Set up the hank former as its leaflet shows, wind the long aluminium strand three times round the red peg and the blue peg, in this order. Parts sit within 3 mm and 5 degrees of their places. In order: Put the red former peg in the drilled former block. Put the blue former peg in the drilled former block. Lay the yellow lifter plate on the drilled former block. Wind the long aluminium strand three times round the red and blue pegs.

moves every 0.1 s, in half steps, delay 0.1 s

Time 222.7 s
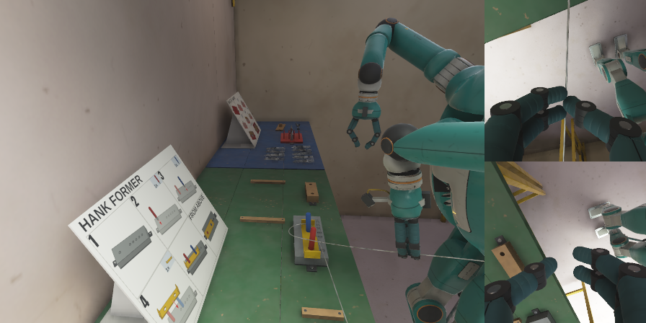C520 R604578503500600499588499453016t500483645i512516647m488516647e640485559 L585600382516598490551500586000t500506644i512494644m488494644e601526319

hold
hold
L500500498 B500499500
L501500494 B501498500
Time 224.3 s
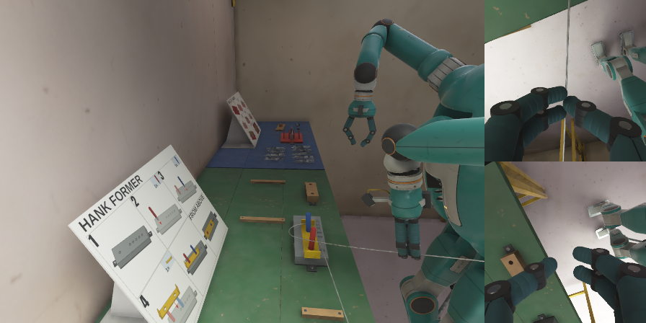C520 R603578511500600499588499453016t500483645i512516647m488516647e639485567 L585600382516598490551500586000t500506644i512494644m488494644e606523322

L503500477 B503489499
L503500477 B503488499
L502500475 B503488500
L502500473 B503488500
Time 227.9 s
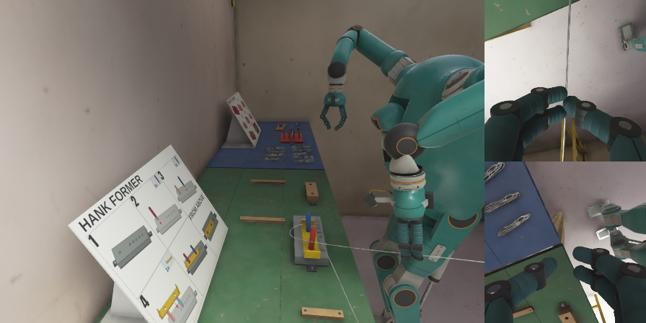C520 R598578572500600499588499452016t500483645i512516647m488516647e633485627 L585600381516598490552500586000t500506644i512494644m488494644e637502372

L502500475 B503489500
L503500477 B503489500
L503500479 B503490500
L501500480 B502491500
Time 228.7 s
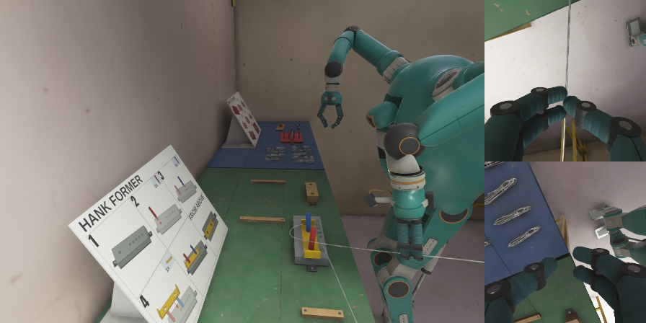C520 R597578581500600499588499452016t500483645i512516647m488516647e633485637 L585600381516598490552500586000t500506644i512494644m488494644e638500381

L500500486e504508497 B501494500
L500500488 B501495500
L501500492500500500500 B501496500
R500498500 L503500493 B501497500
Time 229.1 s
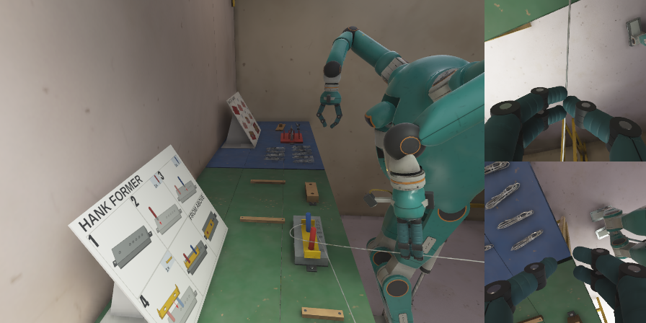C520 R597578583500600499588499452016t500483645i512516647m488516647e632485640 L585600381516598490552501586000t500506644i512494644m488494644e638501384

L501502494 B501497500
L499500494 B501497500
L500500498
L500500500
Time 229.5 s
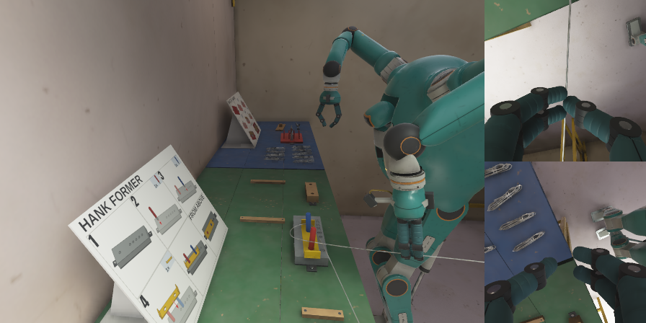C520 R597578585500600499588499452016t500483645i512516647m488516647e632485641 L585600381516598490552500586000t500506644i512494644m488494644e638501385

hold
hold
hold
hold
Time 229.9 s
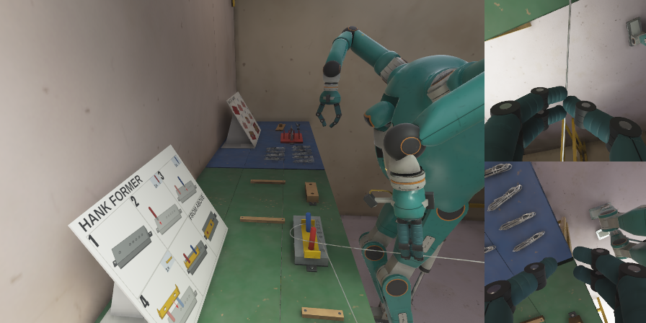C520 R597578585500600499588499452016t500483645i512516647m488516647e632485641 L585600381516598490552500586000t500506644i512494644m488494644e638501385

hold
hold
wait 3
E504499
E522494
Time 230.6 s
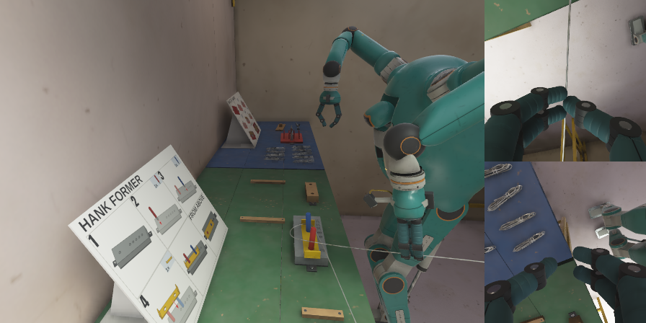C520 R597578585500600499588499452016t500483645i512516647m488516647e632485641 L585600381516598490552500586000t500506644i512494644m488494644e638501385

E552485
E587476
E614468
E628464
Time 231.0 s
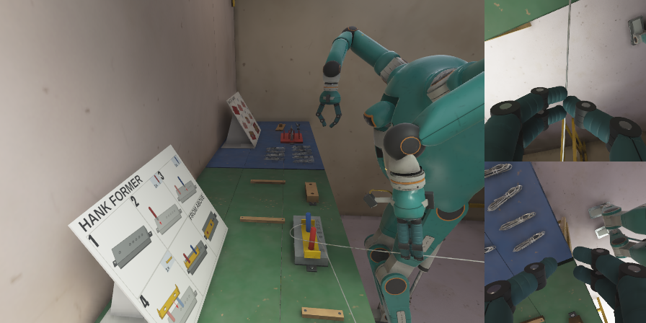C520 R597578585500600499588499452016t500483645i512516647m488516647e632485641 L585600381516598490552500586000t500506644i512494644m488494644e638501385

E627464
E609469
E578478
hold
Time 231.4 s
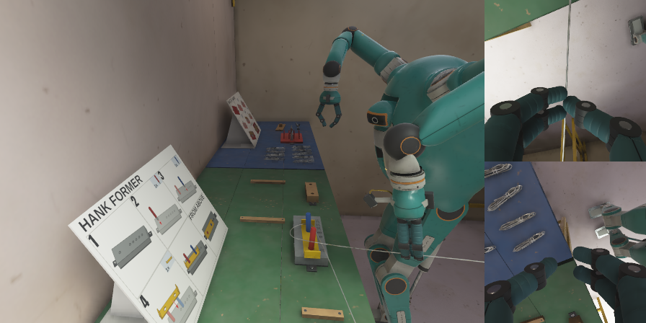C520 R597578585500600499588499452016t500483645i512516647m488516647e632485641 L585600381516598490552500586000t500506644i512494644m488494644e638501385

hold
hold
hold
hold
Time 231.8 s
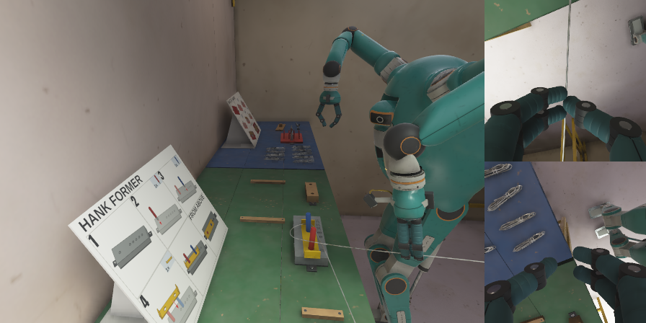C520 R597578585500600499588499452016t500483645i512516647m488516647e632485641 L585600381516598490552500586000t500506644i512494644m488494644e638501385

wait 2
L505496515497492495500
L509492532495484490500
L510490546495474490500
L512488556495466490500
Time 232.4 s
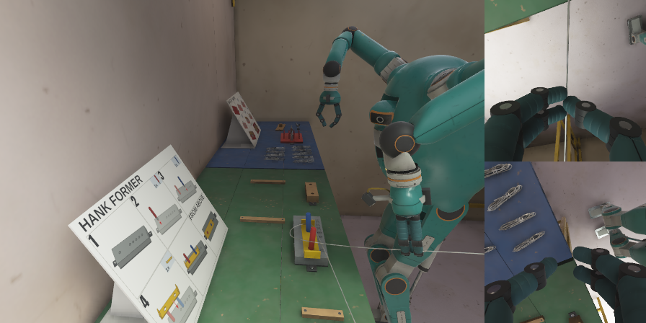C520 R597578585500600499588499452016t500483645i512516647m488516647e632485641 L586599384520597489547500588000t500506644i512494644m488494644e637501385

L511488560495462493500
L512492562498464496500
L512496562500466497500
L510496562500466497500
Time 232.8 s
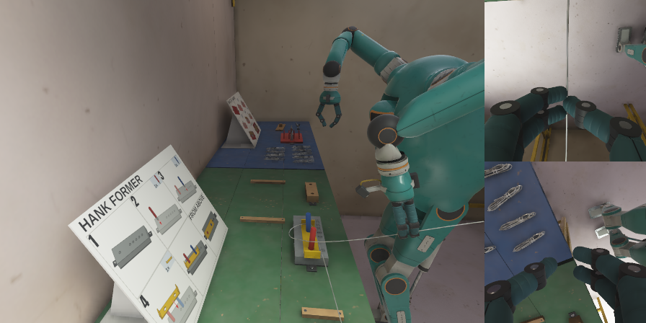C520 R597578585500600499588499452016t500483645i512516647m488516647e632485641 L589597397528596493521501598000t500506644i512494644m488494644e636502385

L505496561500466497500
L501498562501464498500
L498504562502464501500
L497508564500464503500
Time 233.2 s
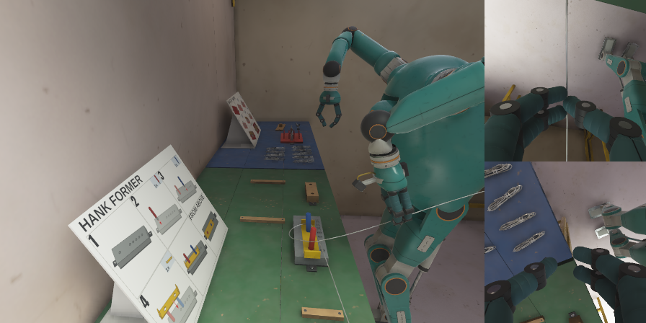C520 R597578585500600499588499452016t500483645i512516647m488516647e632485641 L591596411530595500495501600000t500506644i512494644m488494644e633503385

L494508561499464504500
L488508562499464504500
L484508561499462504500
L480510559499462504500
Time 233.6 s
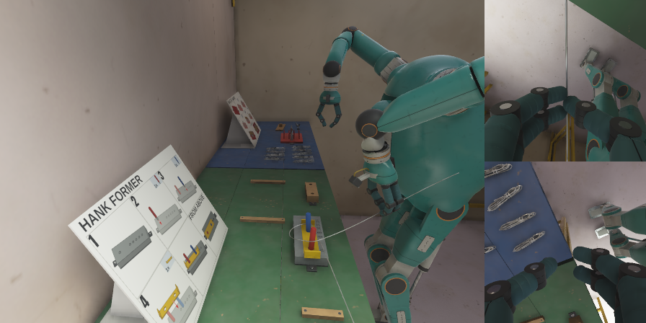C520 R597578585500600499588499452016t500483645i512516647m488516647e632485641 L589597425526596508468501595000t500506644i512494644m488494644e630506385

L475512558498464506500
L472512556498466506500
L470514556498466506500
L467514553496466507500
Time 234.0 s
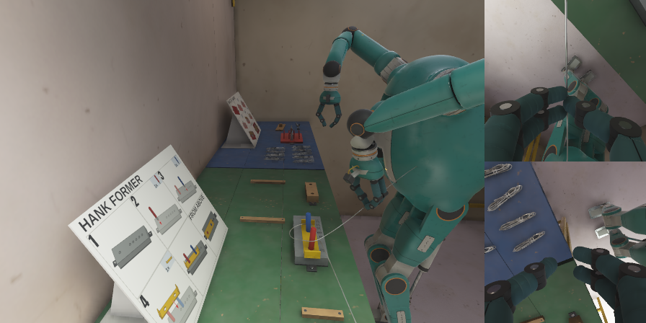C520 R597578585500600499588499452016t500483645i512516647m488516647e632485641 L584600438520597512443501582000t500506644i512494644m488494644e623510386

L461514551496466507500e454522513
L459512547496466505500
L461510538496470505500
L469508529496476505500
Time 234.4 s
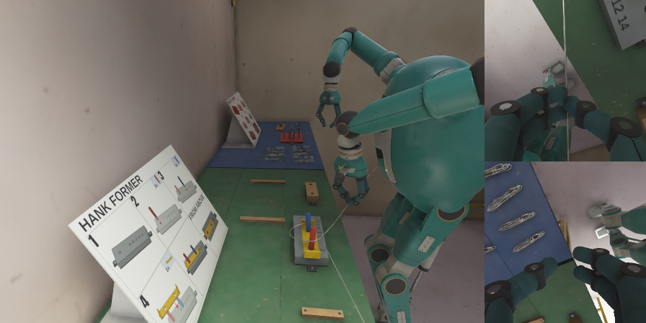C520 R597578585500600499588499452016t500483645i512516647m488516647e632486642 L576603449513598514424501565000t500506644i512494644m488495644e613516388

L484506515
L493502505502496501500
hold
L501500498500500500500
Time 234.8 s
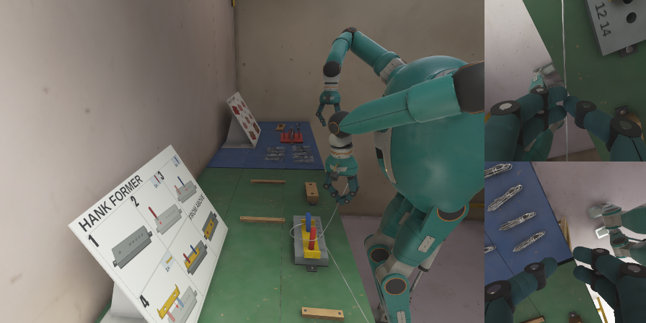C520 R597578585500600499588499452016t500483645i512516647m488516647e632486642 L571604453510599513417500556000t500507644i512494644m488495644e608519390

hold
hold
hold
hold
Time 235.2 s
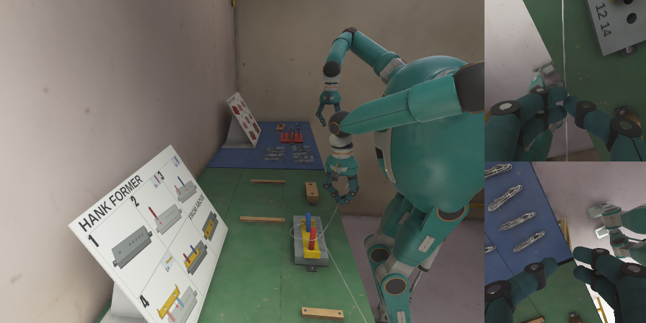C520 R597578585500600499588499452016t500483645i512516647m488516647e632486642 L571604453510599513417500556000t500507644i512494644m488495644e608519390

L480514520493490505500
L456528538485478511500
L445532545484474510500
L443526541486472507500
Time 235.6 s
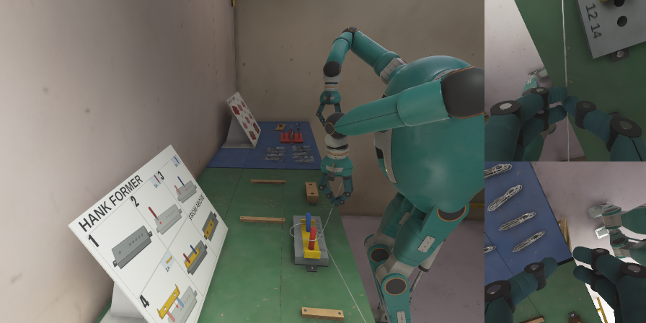C520 R597578585500600499588499452016t500483645i512516647m488516647e632486641 L567607456505599509413500550000t500507644i512494644m488495644e602522393

L441516534490468505500
L438508528495464503500
L440502522502462501500
L446498513504462501500
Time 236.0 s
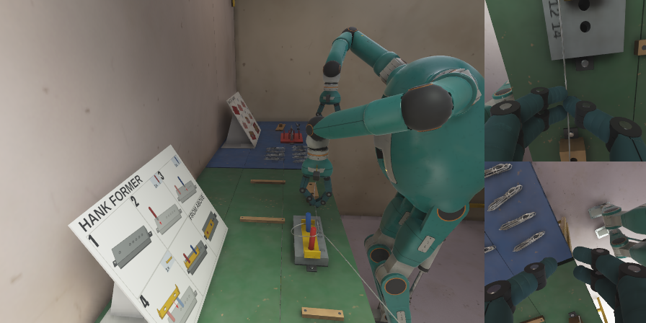C520 R597578585500600499588500452016t500483645i512516647m488516647e632486641 L553611463501600501404501527000t500506644i512494644m488495644e591530401

L461496505506470500500
L474496499506476500500e498496506
L480496496504478501500
L478496494504480501500
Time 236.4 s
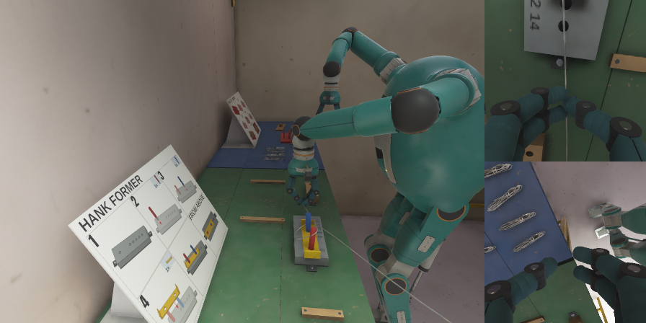C520 R597578585500600499588499452016t500483645i512516647m488516647e632486641 L545610464501600505400501504000t500506644i512494644m488496644e588531404

L480500493503480500500
L480494490504480501500
L482494490504480501500
L482496490504480501500
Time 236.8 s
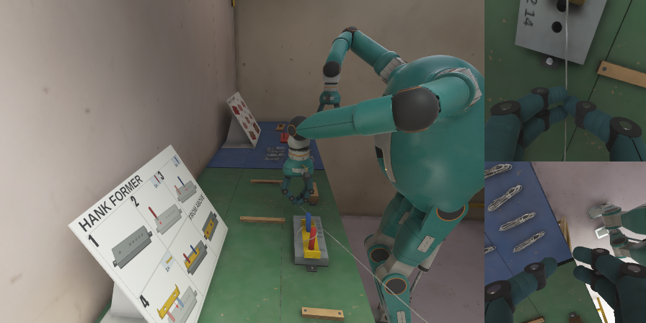C520 R597578585500600499588499452016t500483645i512516647m488516647e632485641 L540609463499600508401500489000t500507644i512494644m488496644e588531404

L482494490506480502500
L481492488506478502500
L484492488507478501500
L484494488507480501500
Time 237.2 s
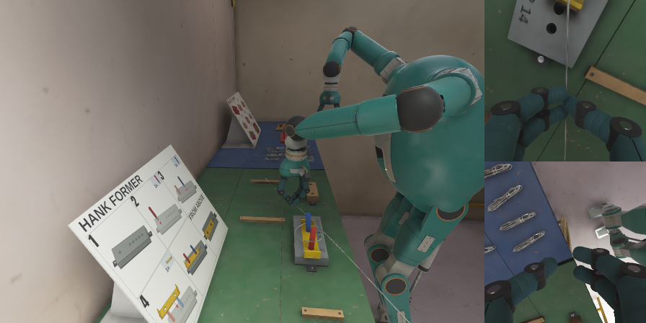C520 R597578585500600499588499452016t500483645i512516647m488516647e632485641 L536608461496599512404500473000t500506644i512494644m488496644e589530403

L485492487507480504500
L486492488509480505500
L486492488510478504500
L485490487509478502500
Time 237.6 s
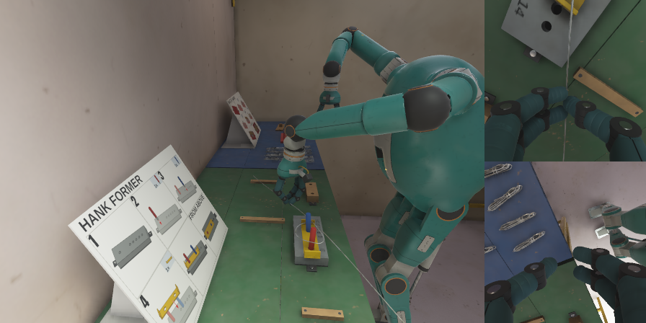C520 R597578585500600499588499452016t500483645i512516647m488516647e632485641 L532606459492598517409500458000t500506644i512495644m488496644e592530401

L486490485509480505500
L489492485509480505500
L489492485509478505500
L489490485509478505500
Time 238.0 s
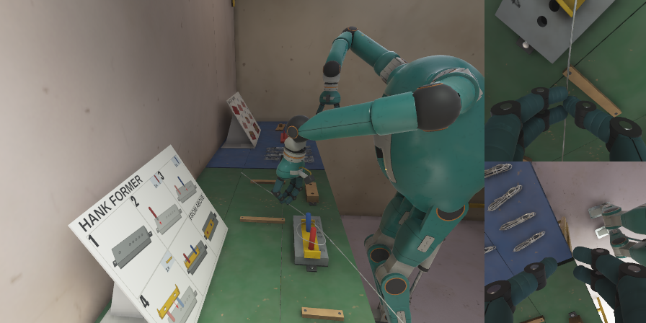C520 R597578585500600499588499452016t500483645i512516647m488516647e632485641 L529604456486596522417501444000t500507644i512495644m488496644e595529398

L492490485509480505500
L492490485509480505500
L490490484509478508500
L492492485509478508500
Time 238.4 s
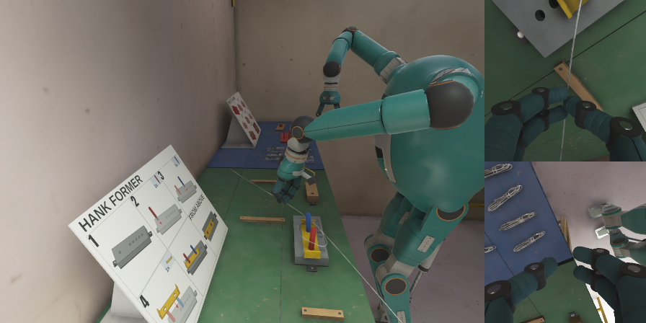C520 R597578585500600499588499452016t500483645i512516647m488516647e632485641 L527602453479594526427502432000t500507644i512495644m488495644e598527395

L495492485508480507500
L495490485508480507500
L493490483508480507500
L495490485508480507500
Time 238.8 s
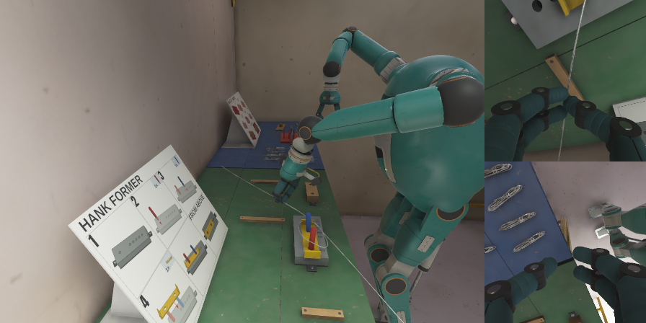C520 R597578585500600499588499452016t500483645i512516647m488516647e632485641 L525600449469591528439503421000t500507644i512495644m488495644e603525393

L495490485508478507500
L498492485506478505500
L498492485505480507500
L496494486505480507500
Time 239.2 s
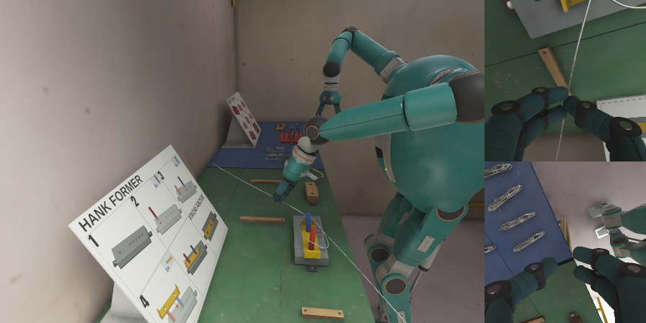C520 R597578585500600499588499452016t500483645i512516647m488516647e632485641 L524598446461588527452505412000t500507644i512495644m488495644e606523391

L493496486503480503500
L492500488500480497500
L492502488498480496500
L492502488498480496500
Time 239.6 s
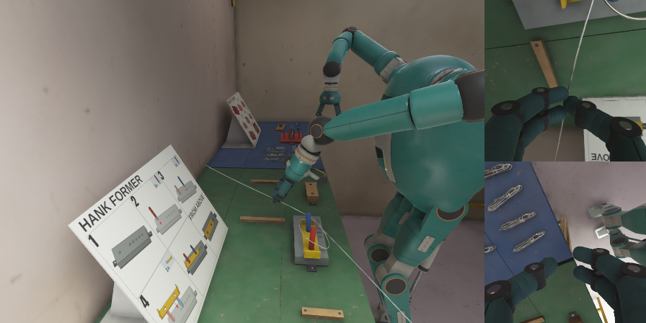C520 R597578585500600499588499452016t500483645i512516647m488516647e632485641 L523597443455587522466506406000t500507644i512495644m488495644e608523390

L492500488498480496500e493494505
L493502486500480497500
L493502486500482497500
L496506486498480496500
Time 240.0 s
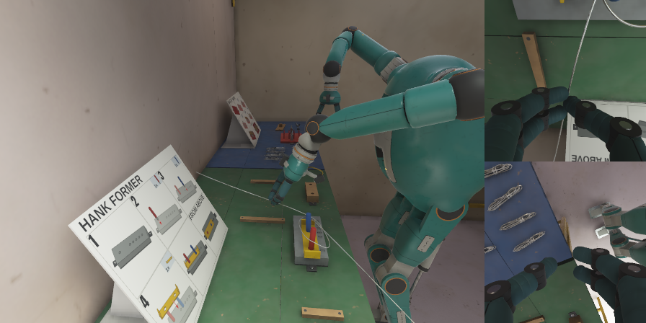C520 R597578585500600499588500452016t500483645i512516647m488516647e632485641 L521597440455588515481507402000t500507644i512495644m488495644e606522391

L490504481495476493500
L489506477495470490500
L490508472496468489500
L492508469498468490500
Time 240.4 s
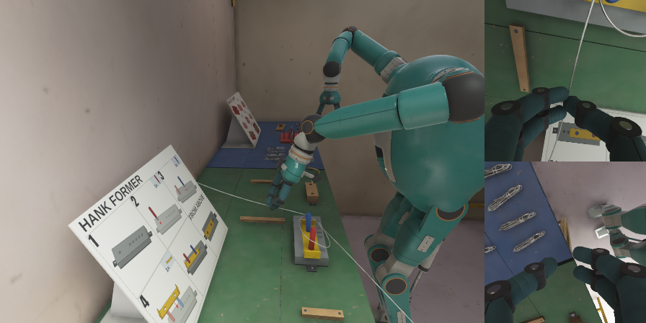C520 R597578585500600499588499452016t500483645i512516647m488516647e632485641 L519598436458591505499505400000t500507644i512495644m488494644e603524392

L495508469498468490500
L498510469498468490500
L499508467498468490500
L501508469501468490500
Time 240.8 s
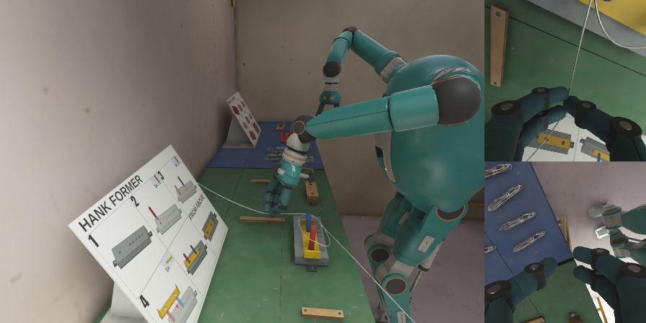C520 R597578585500600499588499452016t500483645i512516647m488516647e632485641 L518600428466594493527503404000t500507644i512495644m488494644e599526395

L505508470502470491500
L508508470501470493500
L511506470501468493500
L512506471501468493500
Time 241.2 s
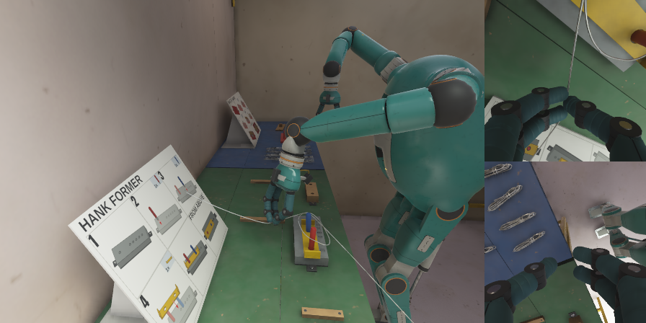C520 R597578585500600499588499452016t500483645i512516647m488516647e632485641 L519602422474596488546501411000t500506644i512495644m488496644e599527395

L515504474501470496500
L518504473500470497500
L518502476500470497500
L517502480500474497500e509516492
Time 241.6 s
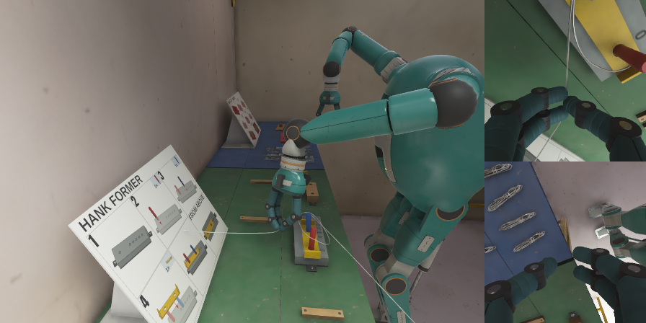C520 R597578585500600499588499452016t500483645i512516647m488516647e632485641 L522603416481597484566500425000t500506644i512494644m488496643e599527395

L511500494498482499500e512552492
L506502502500488500500e512582495
L509500492500488500500e518590497
L515504483500486497500e518578500
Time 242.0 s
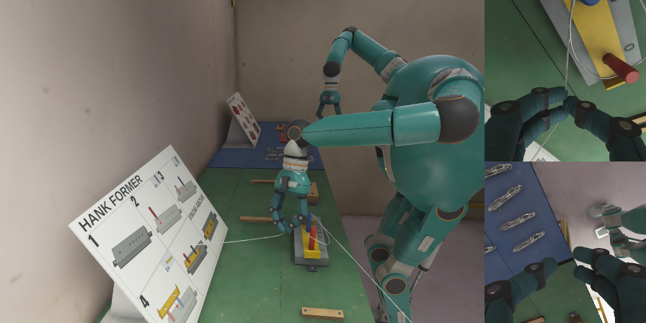C520 R597578585500600499588500452016t500483645i512516647m488516647e632485641 L525603414485597481576500436000t500506644i512494644m488496643e601536394

L512500486500488500500e513554503
L509502492500490500500e509544505
L497504500501504498500e499536510
L484508510504520495500e491522513
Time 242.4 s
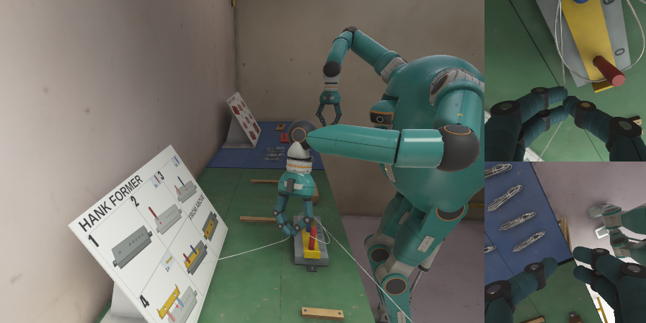C520 R597578585500600499588499452016t500483645i512516647m488516647e632485641 L528603411487597481582499443000t500506644i512494644m488496643e605550394

L478504516505526497500e485508514
L479504518505528497500
L480508520507528495500
L479508521507528495500
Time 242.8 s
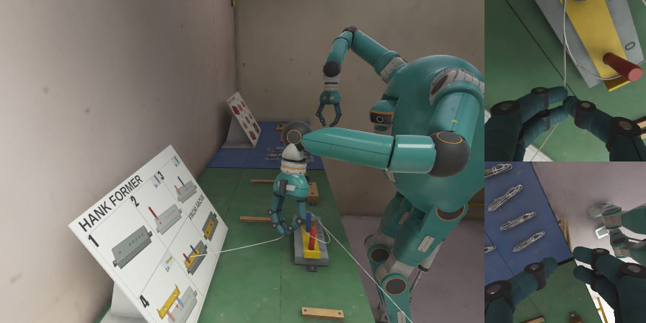C520 R597578585500600499588499452016t500483645i512516647m488516647e632485641 L524605414487598486571499430000t500506644i512494644m488496643e602553397

L480506523504528495500
L483504522504528495500
L490504515503518497500
hold
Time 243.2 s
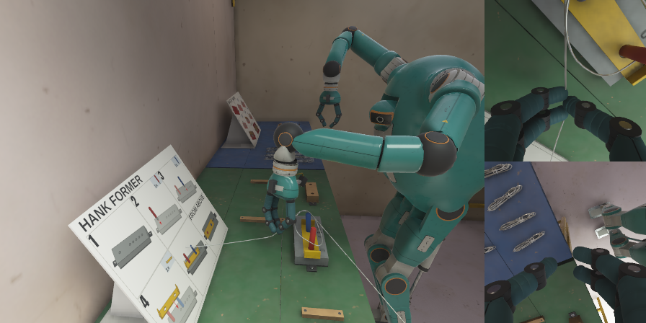C520 R597578585500600499588499452016t500483645i512516647m488516647e632485641 L520606418489599493555500416000t500506644i512495644m488496643e598554400

hold
hold
L503494503
L508488507
L512490513500504500500
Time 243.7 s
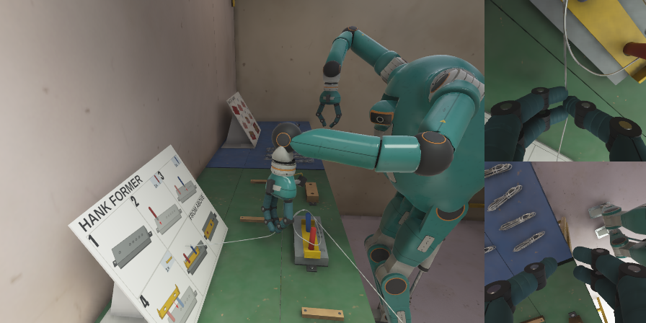C520 R597578585500600499588499452016t500483645i512516647m488516647e632485641 L520606419489599493552500415000t500506644i512495644m488496643e597554401

L514496520500508500500
L513500525500512500500
L512504526501514498500
L508508521501512498500
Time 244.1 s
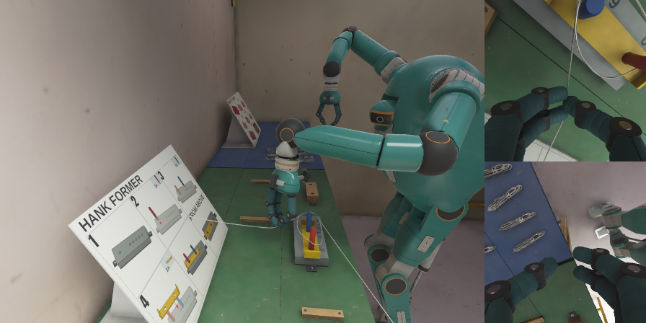C520 R597578585500600499588499452016t500483645i512516647m488516647e632485641 L522604423488599494548500412000t500506644i512495644m488496643e599554400

L504512514500510500500
L502516510500510500500
L502518507500512500500
L500512503500508500500
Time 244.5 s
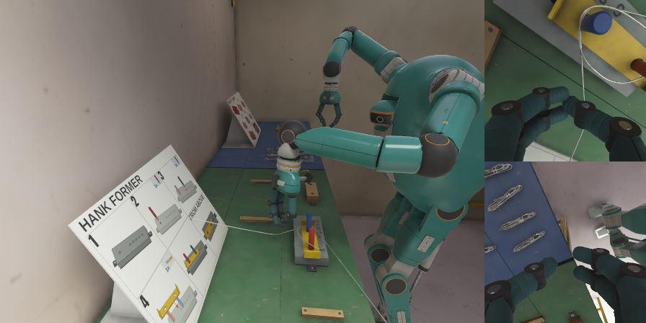C520 R597578585500600499588499452016t500483645i512516647m488516647e632485641 L524607427488599495540500408000t500506644i512496644m488496643e599555400

hold
hold
L500478500t500506502i500493503m500493503
L501456498500498500500t500515502i500485503m500484503
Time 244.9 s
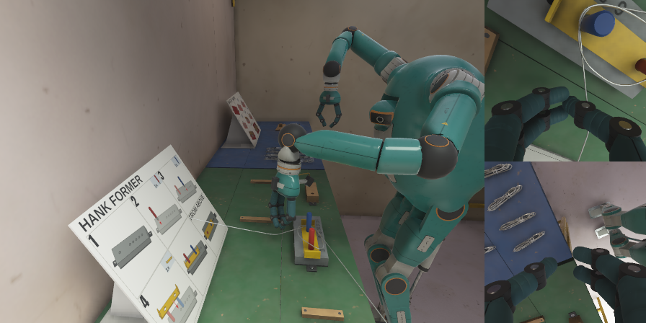C520 R597578585500600499588499452016t500483645i512516647m488516647e632485641 L524608427488599495536500407000t500506644i512496644m488496643e599555400

L502436491502490501500i500485503
L506430481502482501500m500489501
L514440457500472503500i500495500
L524460436502466504500t500502500
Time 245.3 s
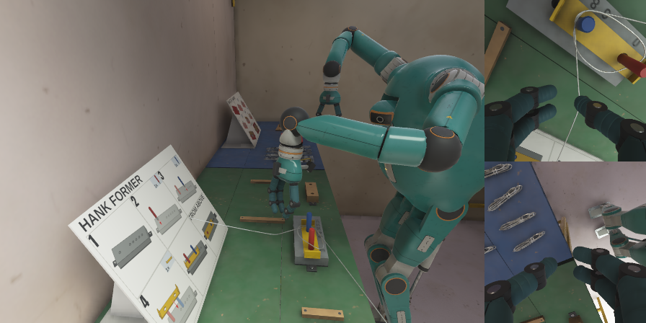C520 R597578585500600499588499452016t500483645i512516647m488516647e632485641 L524596425487599495543501410020t500519646i512482647m488482646e599550398

L528480423502464504500
L529492419502464504500
L529496419502466504500
L529496419502466504500
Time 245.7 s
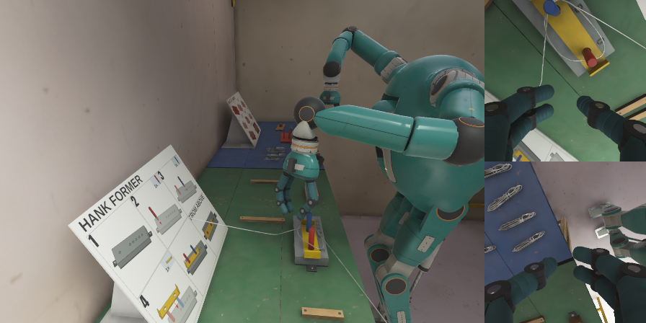C520 R597578585500600499588499452016t500483645i512516647m488516647e632485641 L530590409486599493566504425024t500521646i512480647m488480647e609544390

L529498419502464504500
L529498419502464504500
L529500419502464504500
L527506417502464504500e533490487
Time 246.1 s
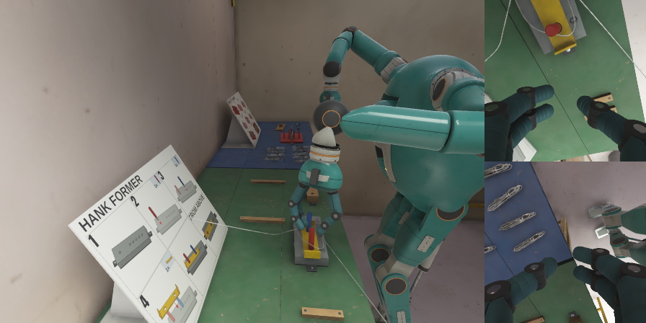C520 R597578585500600499588499452016t500483645i512516647m488516647e632485641 L537589389485598490585508448024t500521646i512480647m488480647e621537384

L526514419502466504500
L526522419502466504500
L525526423500464503500
L522530423500464503500
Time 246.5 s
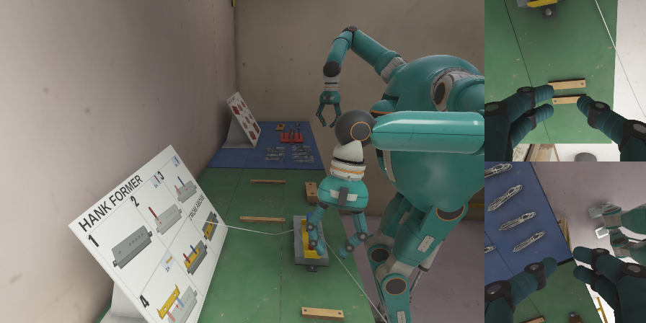C520 R597578585500600499588499452016t500483645i512516647m488516647e632485641 L542592373485598489594511469024t500521646i512480647m488480647e626537382

L522532423502464504500
L522534423500464506500
L522532423500466506500e502534501
L520530429502468504500e496550507
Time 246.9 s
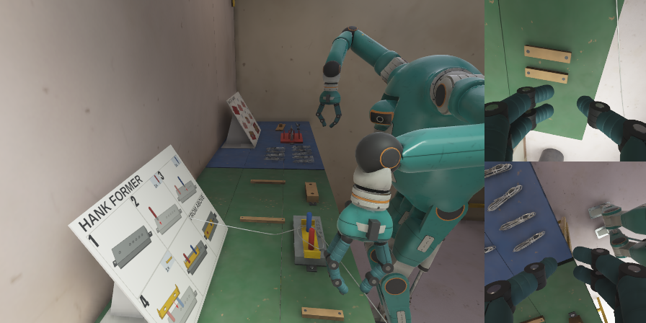C520 R597578585500600499588499452016t500483645i512516647m488516647e632485641 L547599356486598486599514497024t500521646i512480647m488480647e629539382

L517528441500472503500e492544509
L514522451499476502500e492526509
L512516462499482502500e492516506
L508512475499488502500
